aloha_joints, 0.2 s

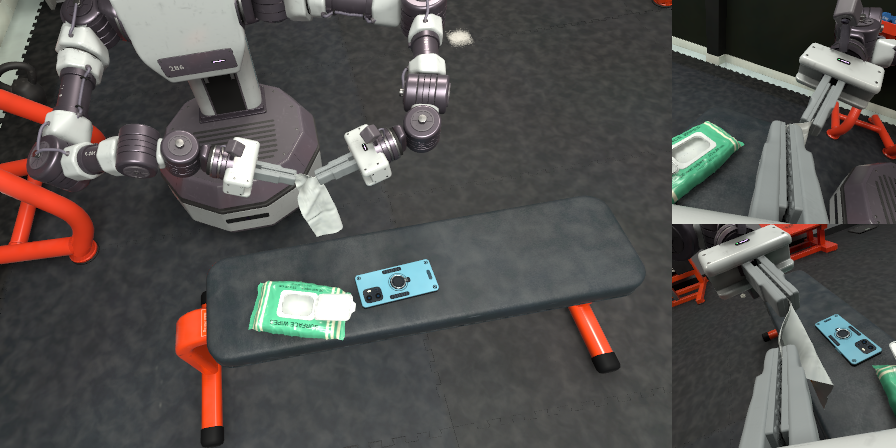R joints 72 16 -65 99 -39 -9 78, 538 204 608, 21 93 -31, 97 -22 0, 1. L joints 96 67 -105 88 -10 58 75, 562 234 627, 17 -96 -21, -99 -17 0, 2. Torso joints 220. Camera 1094 235 1301, -53 3 -85, 16 98 -7
[1.684, 1.168, -1.825, 1.536, -0.170, 1.014, 1.317, 0.01, 1.263, 0.271, -1.137, 1.730, -0.678, -0.164, 1.370, 0.01, 0.220]

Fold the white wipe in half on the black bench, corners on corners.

[1.684, 1.167, -1.825, 1.536, -0.171, 1.014, 1.317, 0.01, 1.264, 0.269, -1.138, 1.727, -0.679, -0.161, 1.369, 0.00, 0.220]
